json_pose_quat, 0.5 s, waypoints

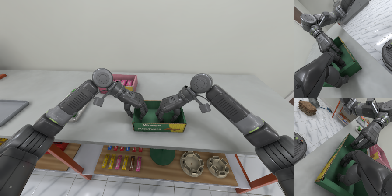R 532 -61 798, 1 1 -100, -8 100 1, 30, tips 16 25 124, 24 70 125, 6 70 125, -10 40 66, -21 39 59. L 527 80 822, 0 -6 -100, 2 100 -6, 23, tips 15 -26 124, 24 -64 126, 6 -63 125, -10 -40 66, -21 -39 59. Base. Head 4 28. Camera 202 6 1221, 75 6 -66, 7 -100 -2
{"right": {"position": [0.532, -0.061, 0.798], "rotation": [0.004, -0.038, 0.999, 0.006], "gripper": 0.030, "thumb": [0.016, 0.025, 0.124], "index": [0.024, 0.070, 0.125], "middle": [0.006, 0.070, 0.125], "ring": [-0.010, 0.040, 0.066], "little": [-0.021, 0.039, 0.059]}, "left": {"position": [0.527, 0.080, 0.822], "rotation": [0.001, -0.011, -0.999, 0.032], "gripper": 0.023, "thumb": [0.015, -0.026, 0.124], "index": [0.024, -0.064, 0.126], "middle": [0.006, -0.063, 0.125], "ring": [-0.010, -0.040, 0.066], "little": [-0.021, -0.039, 0.059]}, "base": [0.000, 0.000, 0.000], "head": [0.069, 0.489]}

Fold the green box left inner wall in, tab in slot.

{"right": {"position": [0.531, -0.060, 0.788], "rotation": [0.001, -0.039, 0.999, 0.010], "thumb": [0.014, 0.025, 0.124], "little": [-0.022, 0.039, 0.059]}, "left": {"position": [0.528, 0.088, 0.821], "rotation": [0.004, -0.012, -0.998, 0.061], "gripper": 0.005, "thumb": [0.016, -0.037, 0.121], "index": [0.023, -0.056, 0.124], "middle": [0.006, -0.057, 0.123], "ring": [-0.010, -0.041, 0.062], "little": [-0.021, -0.040, 0.056]}}
